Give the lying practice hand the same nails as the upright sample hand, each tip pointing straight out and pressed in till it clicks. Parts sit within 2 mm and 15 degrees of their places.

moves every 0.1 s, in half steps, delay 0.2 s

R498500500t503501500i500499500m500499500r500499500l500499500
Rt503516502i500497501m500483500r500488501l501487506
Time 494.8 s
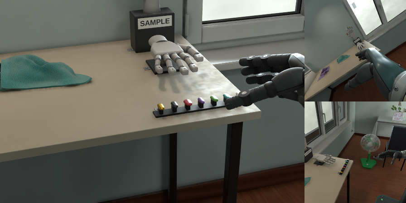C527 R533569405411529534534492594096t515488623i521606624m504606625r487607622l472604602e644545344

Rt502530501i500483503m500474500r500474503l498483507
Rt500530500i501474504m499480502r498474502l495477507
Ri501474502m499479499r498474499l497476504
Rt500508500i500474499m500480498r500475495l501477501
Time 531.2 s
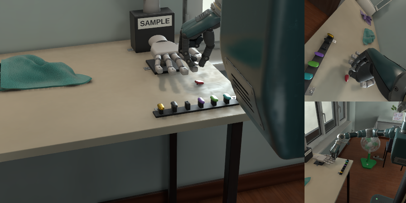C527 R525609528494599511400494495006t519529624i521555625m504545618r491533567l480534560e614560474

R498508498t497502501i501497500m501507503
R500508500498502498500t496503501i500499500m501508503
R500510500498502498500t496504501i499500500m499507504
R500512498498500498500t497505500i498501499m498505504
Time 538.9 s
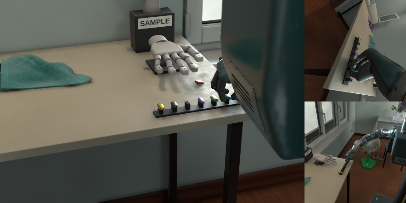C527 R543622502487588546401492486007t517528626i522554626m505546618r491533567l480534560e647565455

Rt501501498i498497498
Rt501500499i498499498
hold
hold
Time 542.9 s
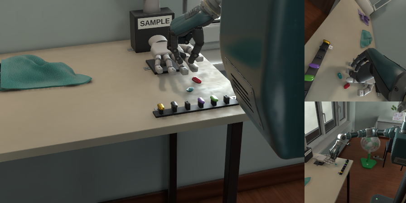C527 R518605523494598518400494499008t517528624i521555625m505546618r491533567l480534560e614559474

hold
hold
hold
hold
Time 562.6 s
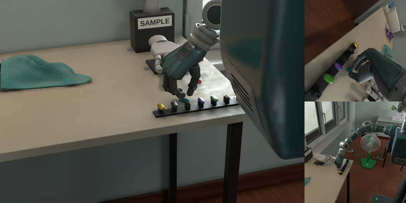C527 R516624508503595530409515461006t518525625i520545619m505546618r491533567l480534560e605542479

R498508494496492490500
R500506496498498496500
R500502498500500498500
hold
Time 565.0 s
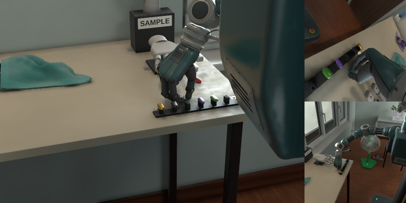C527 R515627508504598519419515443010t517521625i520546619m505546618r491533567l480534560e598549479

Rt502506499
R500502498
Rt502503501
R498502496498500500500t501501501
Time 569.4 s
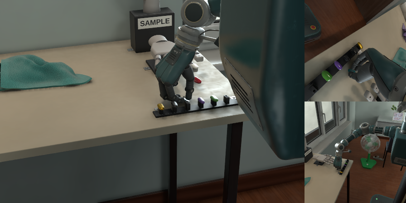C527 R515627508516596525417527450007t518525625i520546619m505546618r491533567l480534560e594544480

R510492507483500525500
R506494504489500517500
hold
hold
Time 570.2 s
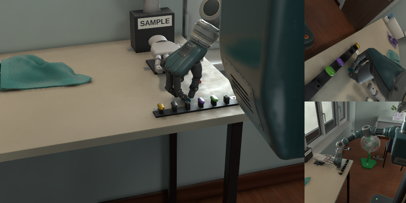C527 R517625509498599512415504448007t517525624i520546619m505546618r491533567l480534560e603552478

R510452499494494504500
R504438500492494504500
R500434500494496500500
R500442498496496498500e498468504
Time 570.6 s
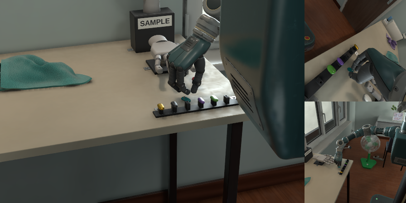C527 R519620509495599510416501446007t517525624i520546619m505546618r491533567l480534560e605549478

R498464498
hold
hold
hold
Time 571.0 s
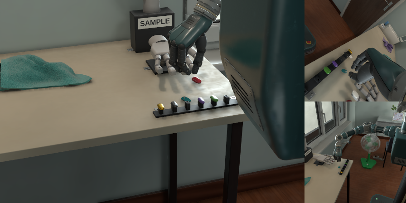C527 R519608509495600507418499443007t517525624i520546619m505546618r491533567l480534560e606543479

hold
Rt500500501i500500501
Rt500496501i500508504m500498498
Rt499485503i499527509m501493486r499501500l501501500
Rt498473501i498547507m501493470r500502500l500502500
Rt498470498i496549500m501498466r500504500
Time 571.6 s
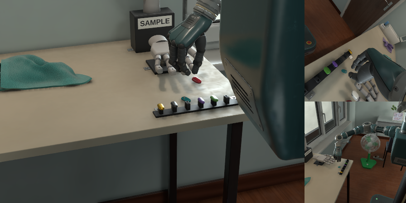C527 R519608509495600506418500443011t517522625i520550622m505545616r491533567l480534560e605543479

Rt499478496i496532495m501503475r499506499l499503499
Rr499504498l499503500
Ri498506498m500501496r499503499l499502499
Rm500502497l500501500
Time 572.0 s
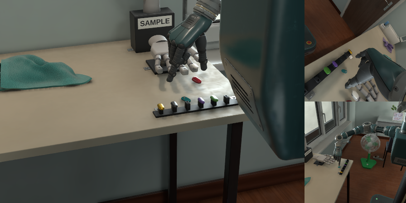C527 R519608509495600506418500443066t515490624i516601625m506542579r490538566l479537560e605543479

Rt500502501i499497501l500501500
R500498498498500500500t500508501i500490501m500501498
R498500498t500511501i500488501
R498502498t500513501i500488497
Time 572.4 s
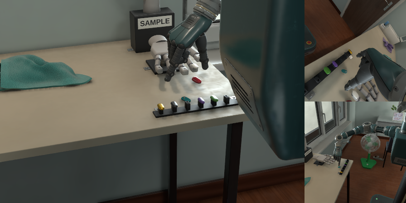C527 R519608509495600506418499443069t515489623i515602625m506544575r490540566l479539560e605543479

R498504498i500489490
R500506498500498500500t500505499i501487483
R500508498t500501497i501490486
R498510498502498500500t500505493i501490492
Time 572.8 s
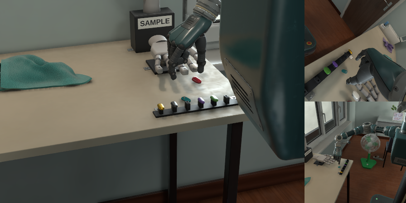C527 R519609509495600505418499443045t515503626i515584619m506543574r490540566l478539560e605544479

R498512498502496500500t500510485i501490498
R500512498t501511484i501495500
R500512500500498500500t501510488i501495500
R500514500500496500500t501510495
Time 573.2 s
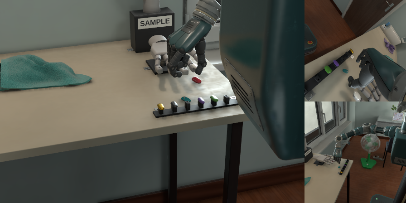C527 R519612509495600506419499441030t516512615i517570608m506543574r490540566l478539560e604546479

R500514498t501510499
R498514498500496498500t500507498i501492497m500500499r500501499l500500499
R498512498t500498500i499500500m500501500r500501500l501500500
R500512498500498500500t500501500m500500501
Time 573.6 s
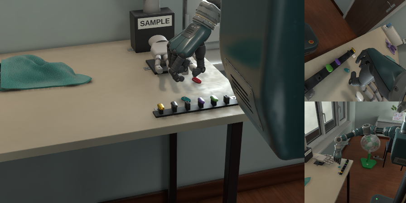C527 R519615510495600505420499440018t517523607i518567608m506543574r490540566l478539560e603548479

R500512498500498500500t500504499i500497499m500500499
R500512498500498500500t502516494i503485493m500500497r500500497l500500498
R498508498500498500500t500501500i500499500m500500499r500499500l499500500
R500506500500498500500i499507503m500500502r500500501l500500501
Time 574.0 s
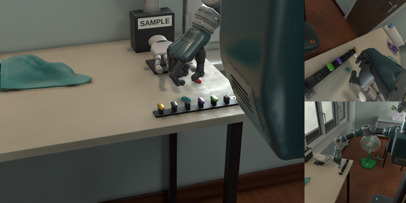C527 R520618510495600505422499438011t517528606i518563607m506544574r490541566l479539560e602550479

R500506498m500500502l500500501
R498504498502498500500t500497501i499505501
R498502498
hold
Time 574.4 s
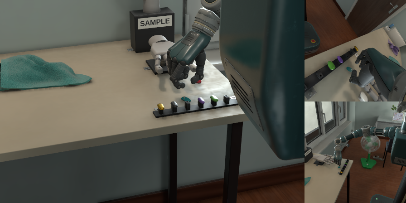C527 R520620510495600505422499437012t517528606i518566608m506544574r490540566l478539560e601551479

hold
R500514498502498500500t500505500i500495500
R498528498502496502500
R496532494i500495500e488516497
R494528494i500496500
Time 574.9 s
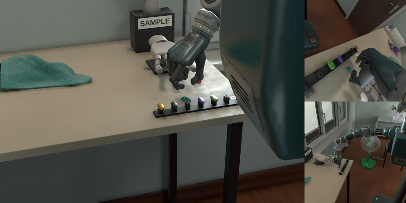C527 R520621510495600506423500436012t517528606i517566608m506544574r490540566l478539560e601552478

R496522494502500500500
R498516494t500501500i500498500
R498508496t500499500
R498502498t501504498i501494497m500500499r500500499l501500499
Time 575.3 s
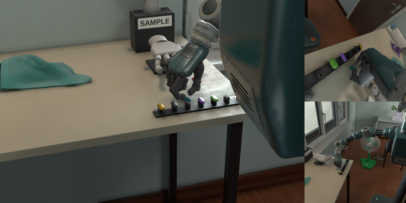C527 R519627510494600507424500435005t517532606i518561608m506544574r490540566l478539560e599555478

Rt500501500i500499500m499500500r500499500l501500500
Rt501504498i501496498m500500499r500500499
Rt500500501i500502501m500500501r500500501
R498502498
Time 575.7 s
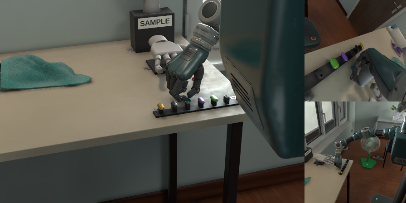C527 R519628510494600507424500435001t518535605i519557607m506544573r490540566l479539559e598555478

R498506498
hold
R500502500
R502502500502500498500
R502504500
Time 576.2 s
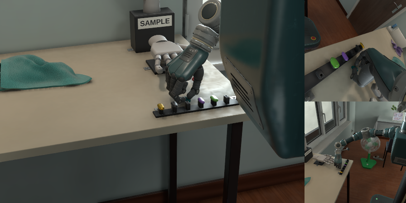C527 R519629510494600507424500435002t518535606i519559607m506544574r490540567l479539560e598556477

R502502500502500498500
hold
hold
hold
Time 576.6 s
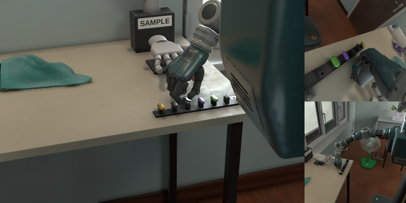C527 R519630510495600508424501435001t518535606i519559607m506544574r490540567l479539560e598556477

Rt500499501
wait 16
Rt500499501
hold
hold
hold
hold
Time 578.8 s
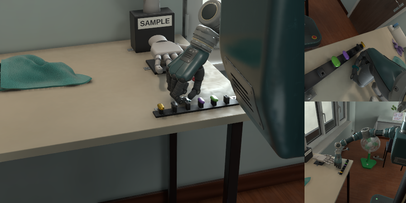C527 R519630510495600508424502435002t517534606i519559607m506544574r490540567l479539560e598556478

Rt500500501
hold
hold
hold
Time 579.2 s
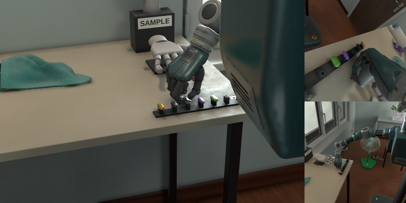C527 R519630510495600508424502435002t517534607i519559607m506544574r490540567l479539560e598556478

hold
R500502498
hold
R500502500t500499500
hold
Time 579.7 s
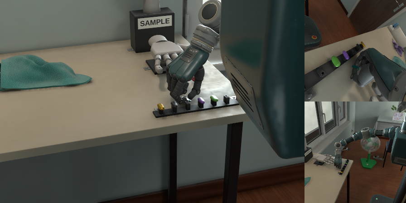C527 R519630510495600508424502435002t517535607i519559608m506544574r490540567l479539560e598556478

R500502498
Ri499500500
hold
hold
hold
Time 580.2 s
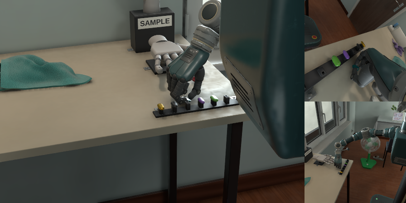C527 R519630511495600508424502435002t517534606i518559608m506544574r490540567l479539560e598556477

hold
hold
hold
Rt500500501i499500501
hold
hold
Rt501500501
hold
hold
Ri500500499
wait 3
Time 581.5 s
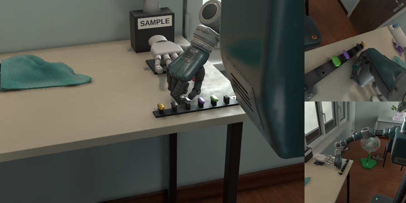C527 R520630511495600508424502435002t517535606i518560609m506544574r490540567l479539560e598556477

hold
hold
hold
Ri500499500
hold
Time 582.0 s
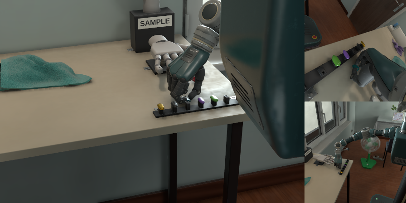C527 R520630511495600508424502435002t518535607i518560608m506544574r490540567l479539560e598556477

hold
Rt500500499
hold
hold
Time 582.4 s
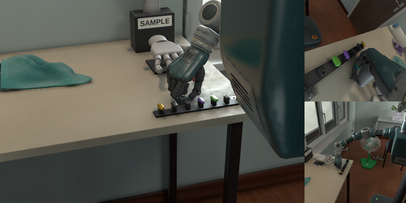C527 R520630511495600508424502435002t518534607i518559607m506544574r490540567l479539560e598556477

Rt500504500i501496500
R500498500
Ri500495500
R500498502500500502500t500502500i500496500
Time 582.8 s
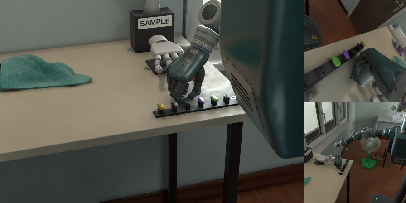C527 R520630511495600508424502435000t518536606i519557608m506544574r490540567l479539560e598556477

R500498500498500502500t500497500i499500500
R500498498496500502500t500500498i501498498m500500499r500500498l500500499
R500498498496500504500t500501498m500500497r500500497l500500497
Rt500503499i501497499
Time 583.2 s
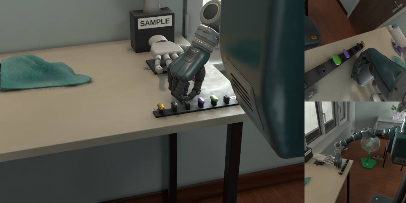C527 R520630511494600507424500435000t518537607i519555608m506543574r490540566l479539560e598557477

Rm500500497r500500497l500500497
Rm500500497r500500497
R498498498500500500500m500500497r500500497l500501498
Ri500497499m500500497r500501498l500501498
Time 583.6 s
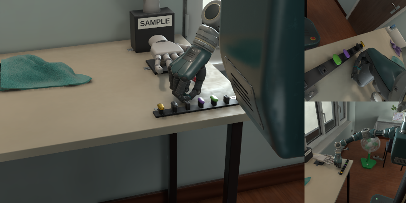C527 R520630511492600506424498435000t518538606i520553607m506544571r490540563l479539556e598557477

R498498498498500502500t500503499m500500497r500501498
R500496494492504508500
R499496490485510515500
R499496486481516519500
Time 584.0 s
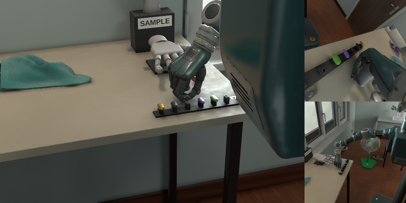C527 R520630511491599504424496436000t518537606i519553608m506544567r490541560l478540554e598558477

R499498484481520521500
R497498486481520521500e529526486
R498500492485520521500e525524489
R498500494491512512500
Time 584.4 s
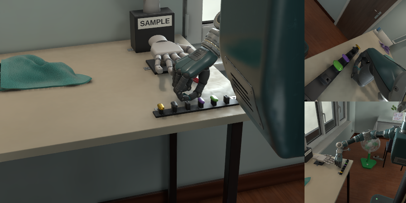C527 R519629508476597493418476447000t518538606i519553608m506544566r490541559l478540554e604563475

R500500496496504504500
hold
hold
R504498500500500502500i500498499r500501499
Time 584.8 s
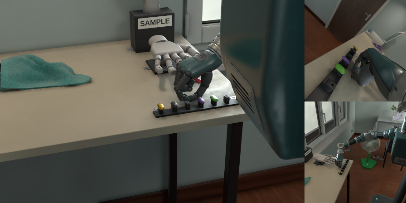C527 R519629508468594489417467455000t517538606i519553608m506544566r490541559l478540554e607566473

R508496504498500504500t500501500i500499500r500501500
R510496505t500499500i500501500r500499500
R508498504500500498500t500498500r500499500
R506500502507500490500t500498500i500502500
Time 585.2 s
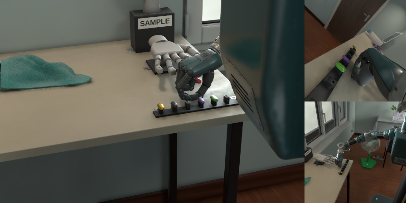C527 R520628508467594489418465455000t517537606i519553608m506544566r490542559l478540554e608567473

R502500502513500481500t500497500i500503500
R498498500517506477500t500495500i499507500m500500501r500500501l500500501
R496500498517512475500t500490502i499512500m500500504r500500502l500499502
R496498498515518477500t500493501i499510500m500500506l501498503
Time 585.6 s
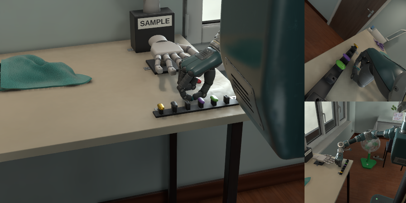C527 R522629510473596493415473454000t517535606i519555608m506544566r490541559l478540554e609564474

R494498500511520481500t500496500i499506500m500500506r500500502l501499503
R496498498507512490500r500500502l501499502
R498498498502504496500t500500499r500500502l500500502e496486504
Rm500500501r500500502
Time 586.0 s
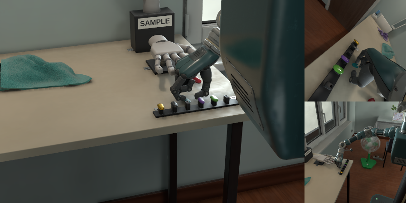C527 R521629510489599505407492463013t517527607i518567608m506543572r490541562l479539557e610556476

Rr500500502
R496498496502498500500t500503500i500497500r500500503l500501501
R488494493502486498500t500505500i500495500
R478492491504474498500i500495500l500500501
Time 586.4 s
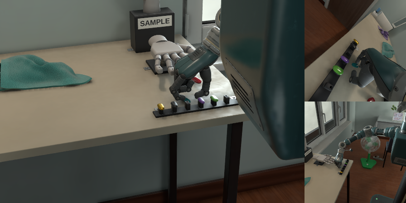C527 R521629510491599506407494465013t517527606i517567608m506543574r490540564l479539559e610554477

R480496493504470494500i501495500
R490500495505474490500
R496502496506484492500t500501500
Rt500502500
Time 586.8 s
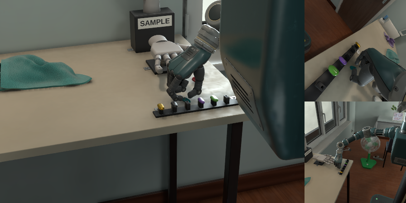C527 R518628509493600507414498448006t517532606i518561608m506543574r490540566l478539560e604555477

R500502498t500501500
R500502498t500501499i500497499m500500499r500500498l501500499
Rt500501500i500499500m500500501r499500500l501500500
Rt500501499i500498499m499500500r500500499
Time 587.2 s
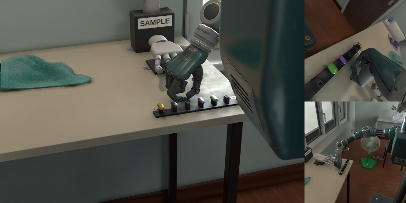C527 R518628509496600509417501444003t517533606i518560608m506543574r490540566l478539560e601554478

Rt500501500i500501500m500500501r500500501
R498500496
R498502496
R500504496
hold
R502502500
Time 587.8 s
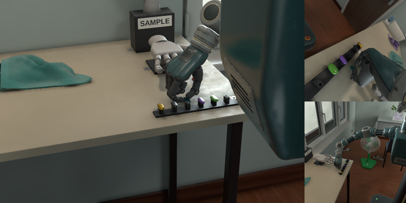C527 R518629509496600508417501444002t517535606i518559608m506543574r490540566l479539560e601555478

R502502500502500498500
R502502500
hold
Rt500499501
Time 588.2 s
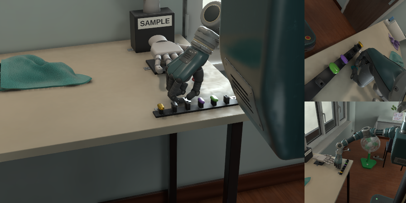C527 R518630509496600509417502445001t517535606i518559608m506543574r490540566l479539560e601555478

R500500498
hold
hold
hold
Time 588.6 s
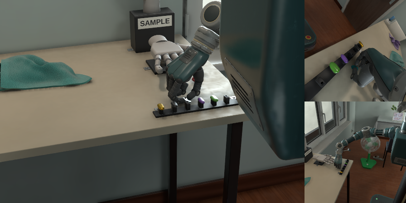C527 R518630509496600509417502445001t517535606i518559608m506543574r490540566l479539560e601555478

hold
R500502498t501499501
R500502500
R502502500
Rt500499502
R502502498
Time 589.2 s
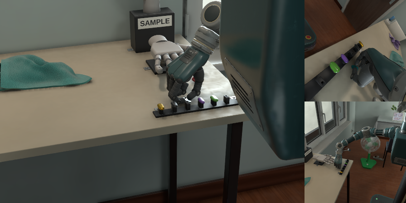C527 R519630510496600509417502445002t518535606i518559608m506543574r490540566l479539560e601555478

hold
hold
hold
Rt500499500
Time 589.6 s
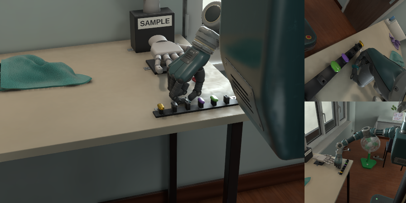C527 R519630510496600509417502445002t518535607i518560608m506543575r490540566l479539560e602555478

hold
hold
hold
Ri499500500
hold
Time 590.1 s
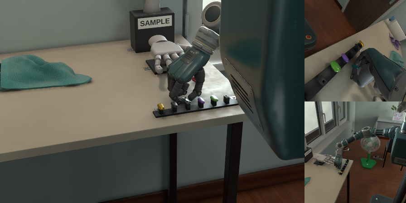C527 R519630510496600509417502444002t518534606i518560608m506543575r490540566l479539560e602555478

hold
hold
hold
hold
Rt500500501
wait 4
Ri500499500
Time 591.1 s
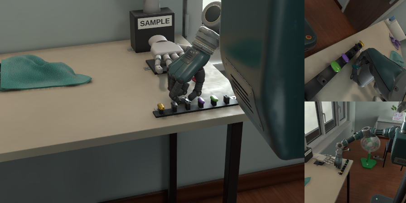C527 R519630510496600509417502445002t517534607i518560608m506543575r490540566l479539560e602555478

hold
hold
Rt500501500
Rt500501500
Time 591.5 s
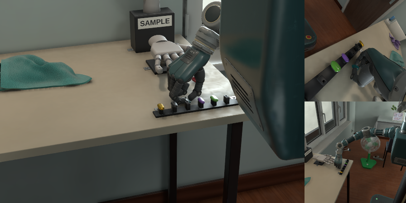C527 R519630510496600509417502445002t517534607i518559608m506543575r490540566l479539560e602555478

hold
hold
Rt501500500
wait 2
Rt500500499
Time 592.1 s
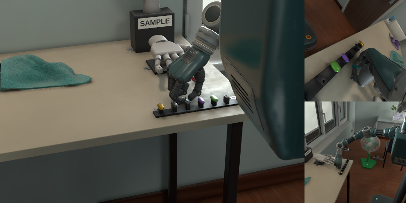C527 R519630510496600509417502445002t517535607i518559608m506543575r490540566l479539560e602555478

hold
hold
hold
R500500500498500502500
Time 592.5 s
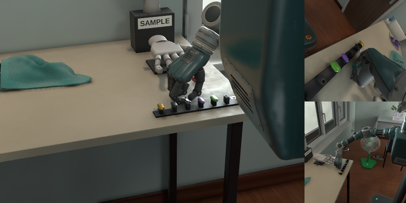C527 R519630510496600509417502444002t518534606i518559608m506543574r490540566l479539560e602555478

R502500500493500510500t500504501
R506498500487500519500
R508498500485500521500
R508498500483500523500t500498500
